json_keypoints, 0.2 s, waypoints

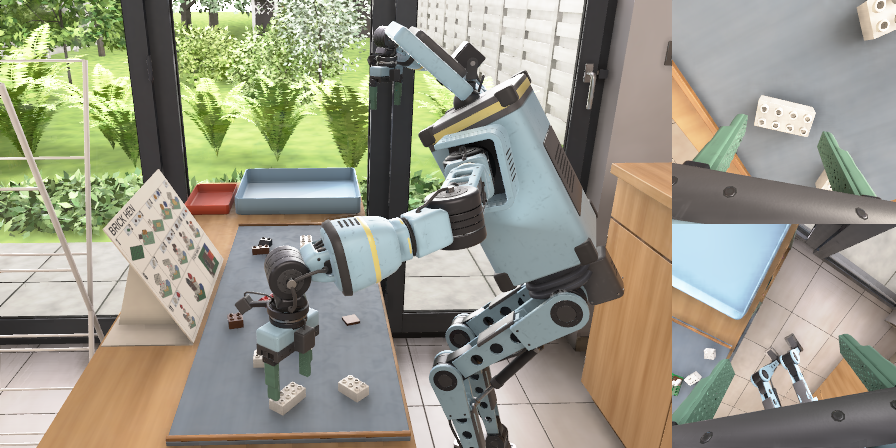R 459 -320 1111, 0 0 -100, -38 -93 0, 110. L 266 787 818, 0 2 -100, -22 -97 -2, 75. Base. Camera -136 1547 1446, 36 -86 -36, -92 -38 0
{"right": {"points": [459.1, -320.3, 1230.7, 483.2, -260.0, 1110.6, 434.2, -380.4, 1110.7]}, "left": {"points": [265.9, 785.1, 938.1, 255.5, 740.9, 817.4, 276.7, 833.0, 818.8]}, "base": [0.0, 0.0, 0.000]}

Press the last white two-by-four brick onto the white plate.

{"right": {"points": [458.5, -320.4, 1230.4, 482.5, -259.2, 1110.7, 434.6, -380.1, 1110.0]}, "left": {"points": [271.0, 784.6, 909.9, 260.5, 740.3, 789.2, 281.7, 832.4, 790.6]}, "base": [-0.2, 0.4, 0.000]}
